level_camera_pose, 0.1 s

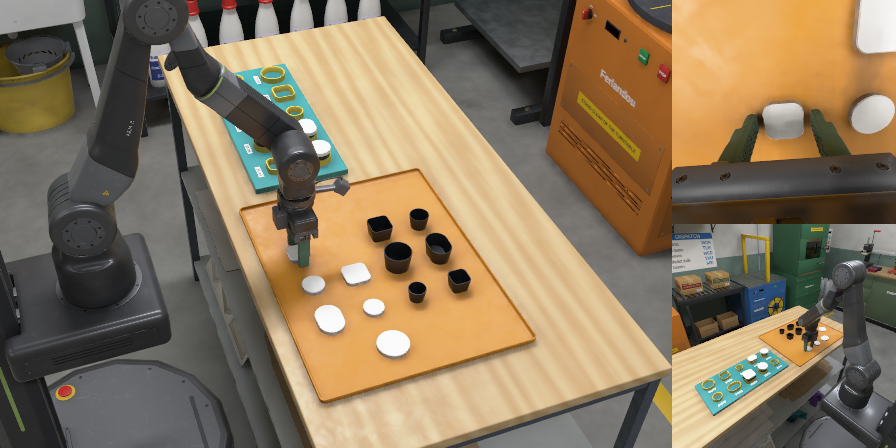R -66 1176 1230, 0 100 0, 34 0 -94, 56. Base. Camera 2015, 0 67 74, 100 -1 0
R484794557500600500534500406056 B500500500

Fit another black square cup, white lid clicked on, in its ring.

R484794557500600500534500406016
